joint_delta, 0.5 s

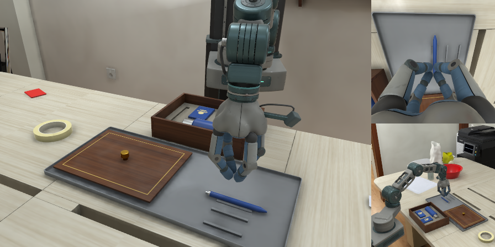R joints -24 34 52 60 -1 62 57, 741 -15 82, 11 -1 -99, 42 -91 5, 10, tips 0 -15 158, 15 0 157, 0 15 158, -15 0 157. Torso joints 534. Base. Camera 1268 -64 465, -88 -9 -46, -11 99 1

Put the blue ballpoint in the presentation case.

R598364628315512616526500t500500500i500500500m500500500r500500500 B500500500
